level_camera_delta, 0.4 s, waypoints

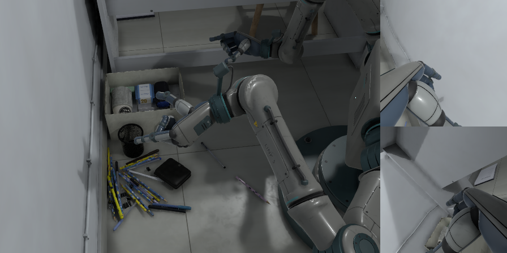R 94 846 1011, -90 13 -42, -43 -2 90, 65, tips 15 -10 122, 16 103 119, 6 38 90, -9 34 86, -20 35 80. L -85 637 541, -87 24 44, 38 -24 89, 65, tips 15 10 122, 16 -103 119, 7 -37 87, -9 -31 78, -18 -32 71. Camera 1190, 0 78 63, 100 0 0

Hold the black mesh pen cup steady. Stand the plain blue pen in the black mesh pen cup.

R494502498505499500483t500512500i499489503m500499498r500498491l502497491 L502512502498499496484t500488500i499511503m500500501r500500500l500499502
